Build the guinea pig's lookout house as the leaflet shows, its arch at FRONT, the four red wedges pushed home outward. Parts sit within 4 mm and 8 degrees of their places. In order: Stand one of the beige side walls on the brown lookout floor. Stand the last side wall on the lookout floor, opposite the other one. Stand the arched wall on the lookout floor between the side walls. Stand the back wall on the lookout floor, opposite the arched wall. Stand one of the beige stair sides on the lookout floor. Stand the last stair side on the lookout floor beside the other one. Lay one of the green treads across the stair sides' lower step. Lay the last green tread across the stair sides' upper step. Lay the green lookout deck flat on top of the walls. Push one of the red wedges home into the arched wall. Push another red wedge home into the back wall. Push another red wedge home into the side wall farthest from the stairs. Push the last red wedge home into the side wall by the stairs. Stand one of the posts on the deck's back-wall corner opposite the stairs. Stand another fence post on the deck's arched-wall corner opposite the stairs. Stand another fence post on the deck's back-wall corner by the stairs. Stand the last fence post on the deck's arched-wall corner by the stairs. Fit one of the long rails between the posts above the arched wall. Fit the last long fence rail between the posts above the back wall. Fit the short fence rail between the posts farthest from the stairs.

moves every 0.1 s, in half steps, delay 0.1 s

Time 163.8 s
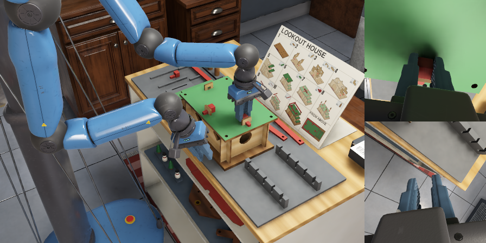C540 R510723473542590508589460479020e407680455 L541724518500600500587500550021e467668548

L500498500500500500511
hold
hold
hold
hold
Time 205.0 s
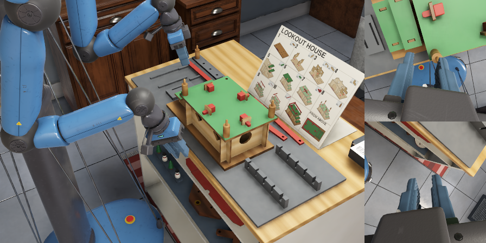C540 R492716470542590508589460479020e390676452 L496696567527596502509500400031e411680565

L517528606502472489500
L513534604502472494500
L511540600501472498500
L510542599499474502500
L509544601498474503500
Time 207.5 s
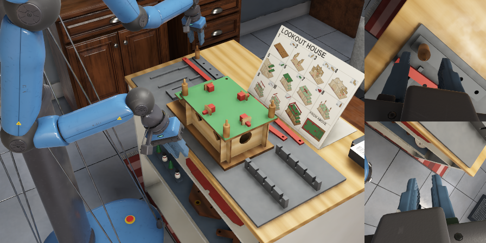C540 R492716470542590508589460479020e390676452 L506739670511598518587500450040e450670598

L500536500
L500550500
L498560499
L498552499
L500534500
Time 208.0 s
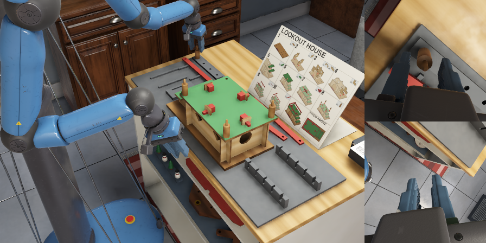C540 R492716470542590508589460479020e390676452 L506750670510598518587500450040e451668601

L500516500
hold
hold
L500498500500500500460
L500500500
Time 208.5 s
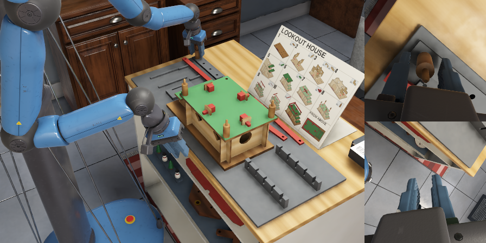C540 R492716470542590508589460479020e390676452 L506754670511598518587500450040e453667602

hold
hold
hold
hold
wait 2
L500484500
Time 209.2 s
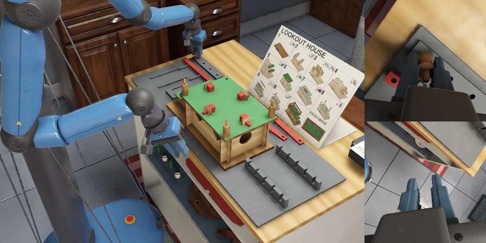C540 R492716470542590508589460479020e390676452 L506754670511598518587500450020e453667602

L501466498
L503450485500502500500
L508440467499506502500
L516446441500510500500
L523458417500514500500
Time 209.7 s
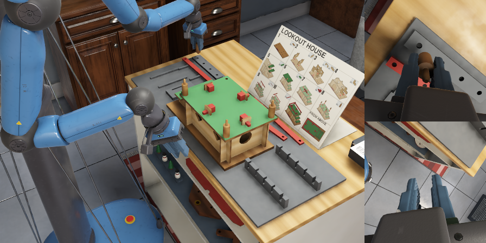C540 R492716470542590508589460479020e390676452 L508742665511598518585500447020e450671597

L526464406500516500500
L529466406499516502500
L529468406499516502500
L527466407498516499500
L526466406498514499500
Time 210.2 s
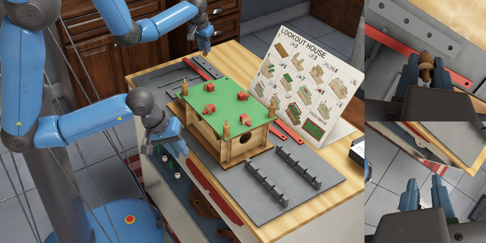C540 R492716470542590508589460479020e390676452 L514733642513598517577501436020e444677583

L527466404500514500500
L529466406500516500500
L527466404497516501500
L527464407497516501500
L527466407500516500500
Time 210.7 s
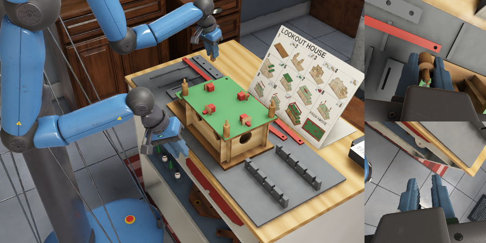C540 R492716470542590508589460479020e390676452 L522722614516598514566500425020e441679574

L527466404500516500500
L527466404497516501500
L529464406497518501500
L525470410500520500500
L522496430
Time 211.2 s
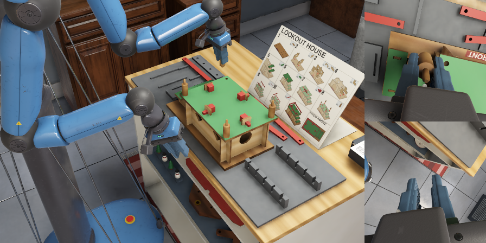C540 R492716470542590508589460479020e390676452 L529714590517598512555501416020e444679569

L515522454498504499500
L508530478
L502528494
hold
L500504500
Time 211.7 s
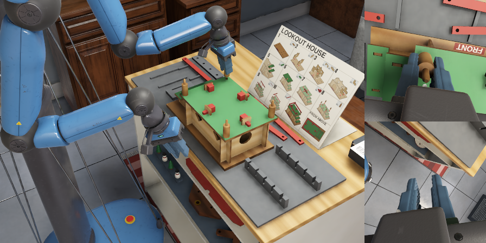C540 R492716470542590508589460479020e390676452 L532718579518598511550500413020e444678567

hold
hold
L497506501
L497514501
L500518500
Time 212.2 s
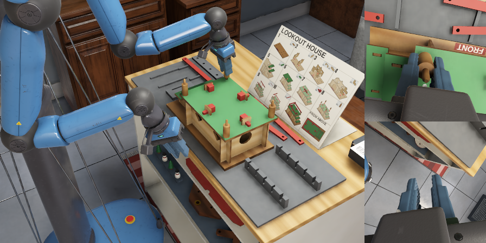C540 R492716470542590508589460479020e390676452 L532719579518598511550500413020e444679567

L500514500
L500508500
L500502500
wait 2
L500502500500500500511
hold
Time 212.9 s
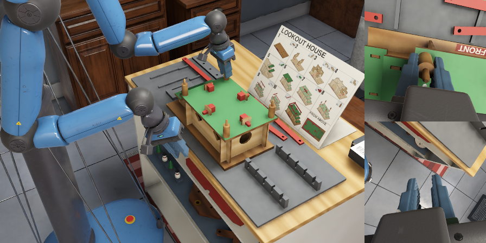C540 R492716470542590508589460479020e390676452 L532722579519598511550500413020e443679566

hold
L500500500
hold
hold
L500482500
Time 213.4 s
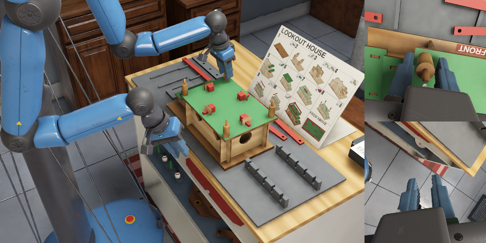C540 R492716470542590508589460479020e390676452 L532722579518598511550500413031e443679566

L500462500
L500438500
L500420500500500500503
L501412503499502502500
L496418509501508503504
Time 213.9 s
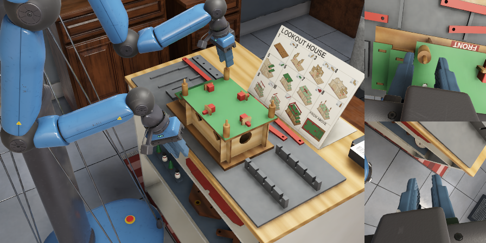C540 R492716470542590508589460479020e390676452 L532706579519598511550500413031e446678567

L492460526502520501500
L485510543500530500500
L480536550499536502500
L480546550501538503500
L480548550502538501500
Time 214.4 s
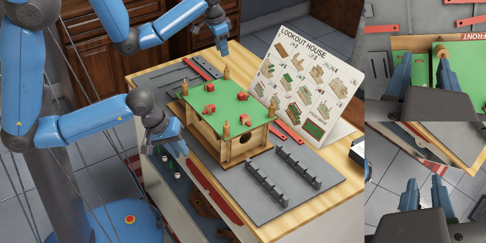C540 R492716470542590508589460479020e390676452 L529704589520598506526500404035e446678570

L480548550502536501503
L482546548502536501500
L482546548500538500500
L480548550500538500500
L480548550502536501500
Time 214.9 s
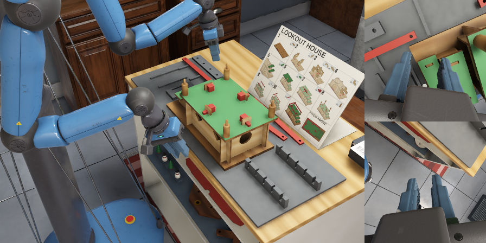C540 R492716470542590508589460479020e390676452 L523717602520598498490500401038e441679572

L480546550502536501500
L480546550503538499500
L479546549503538499500
L479546549502536501500
L480546550502536501500
